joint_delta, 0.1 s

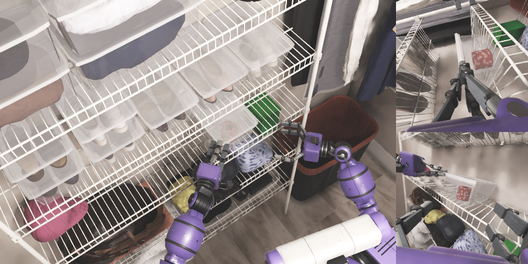R joints 15 31 25 114 -91 58 -41, 555 -271 1185, 76 64 -7, 65 -76 0, 128. L joints 58 49 -44 107 -145 14 -57, 646 -54 1246, 62 -78 0, 0 0 -100, 3. Torso joints 537. Camera -124 416 2735, 49 -25 -84, -55 -83 -8

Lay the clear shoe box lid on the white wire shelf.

L503502501502503503501497
